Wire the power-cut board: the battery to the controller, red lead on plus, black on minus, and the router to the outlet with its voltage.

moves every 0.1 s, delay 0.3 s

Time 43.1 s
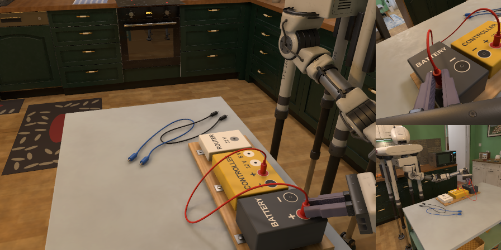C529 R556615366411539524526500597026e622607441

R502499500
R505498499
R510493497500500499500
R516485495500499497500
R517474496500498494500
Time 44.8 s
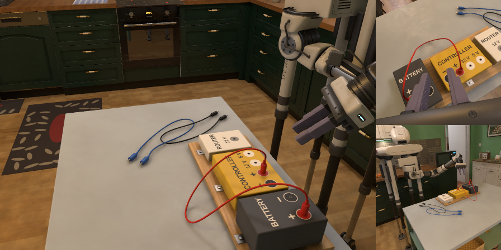C529 R550587395436576513506488599028e638592444

R478502548501496487500
R478501548501496487500
R478502547502496487500
R478502547502496487500
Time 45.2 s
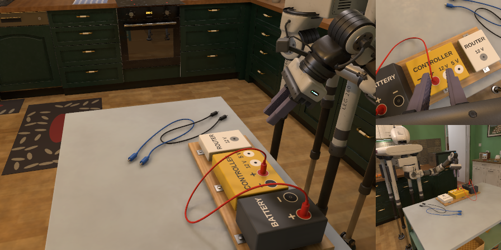C529 R540588416452587511497486599025e638585443

R478501547502495486500
R478503547501495486500
R479508547501496487500
R480515545502496487500
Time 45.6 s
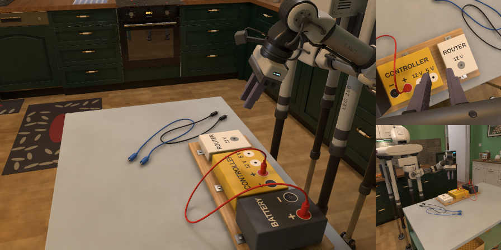C529 R531588436470595510487486598025e629573438

R480520544502496487500
R480522543501496487500
R481523543501495487500
R481523543502495487500
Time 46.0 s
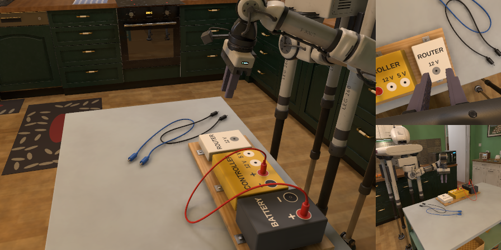C529 R523593454487599510480487597025e613563433

R481523543502496487500
R480523543501496487500
R480523543501495487500
R481522544501495487500
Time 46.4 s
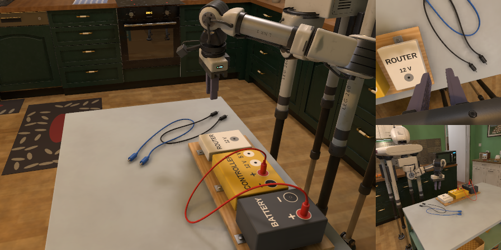C529 R514603473506599512471490595025e591558432

R481522543502496487500e443509514
R484524537502496488500e450513515
R488526527501496490500e463515512
R493522516500497493500
